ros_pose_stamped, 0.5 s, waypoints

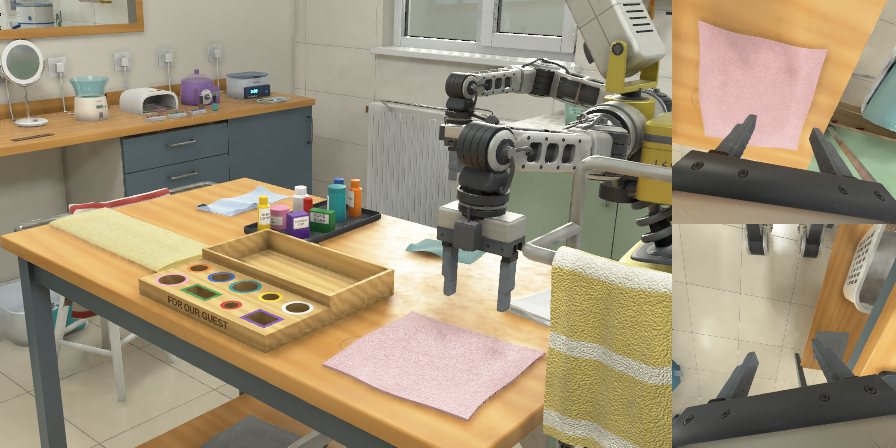R 429 8 83, 0 1 -100, -27 96 0, 75. L 15 775 124, 0 0 -100, -100 8 0, 74. Base. Camera -404 1721 553, 54 -78 -31, -82 -57 1
right_pose: {position: {x: 0.4294, y: 0.0082, z: 0.0826}, orientation: {x: -0.136, y: 0.991, z: 0.003, w: 0.001}}
right_gripper: {position: 0.0749}
left_pose: {position: {x: 0.0146, y: 0.7753, z: 0.1243}, orientation: {x: 0.676, y: -0.736, z: 0.002, w: 0.001}}
left_gripper: {position: 0.0743}
base: {forward: 0.0000, left: 0.0000, turn_left: 0.000}

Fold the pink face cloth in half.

right_pose: {position: {x: 0.4296, y: 0.0138, z: 0.0826}, orientation: {x: -0.141, y: 0.990, z: 0.002, w: 0.000}}
left_pose: {position: {x: -0.0435, y: 0.7737, z: 0.1238}, orientation: {x: 0.705, y: -0.709, z: 0.000, w: -0.001}}
base: {forward: 0.0000, left: 0.0000, turn_left: -0.063}
